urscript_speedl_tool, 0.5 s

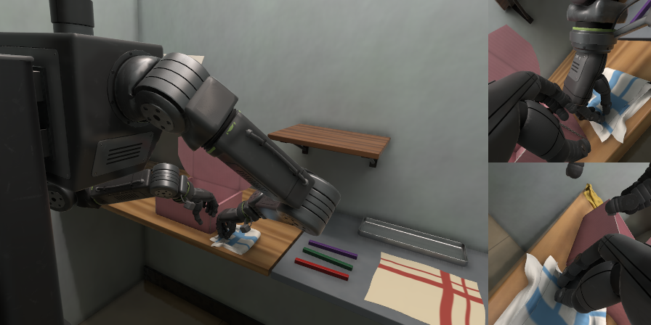R -28 509 871, -9 97 24, -87 -20 46, 3, tips 13 32 105, 18 47 106, 4 47 105, -11 47 103, -24 49 92. L -82 427 825, 13 97 23, -66 26 -71, 33, tips 13 -17 104, 18 -62 105, 3 -62 105, -11 -62 102, -23 -64 92. Base. Camera 528, 2 29 96, 100 -7 0

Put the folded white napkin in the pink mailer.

speedl(in_tool([-0.023, 0.013, -0.053, -0.04, 0.17, 0.04]), a=5) # right
rq_move(247) # right
set_thumb([0.000, 0.000, 0.000]) # right
set_index([0.000, 0.000, 0.000]) # right
set_middle([0.000, 0.000, 0.000]) # right
set_ring([0.000, 0.000, 0.000]) # right
set_little([0.000, 0.000, 0.000]) # right
speedl(in_tool([0.000, 0.000, 0.000, 0.00, 0.00, 0.00]), a=5) # left
rq_move(152) # left
set_thumb([0.000, 0.000, 0.000]) # left
set_index([0.000, 0.000, 0.000]) # left
set_middle([0.000, 0.000, 0.000]) # left
set_ring([0.000, 0.000, 0.000]) # left
set_little([0.000, 0.000, 0.000]) # left
set_base([0.000, 0.000, 0.000])
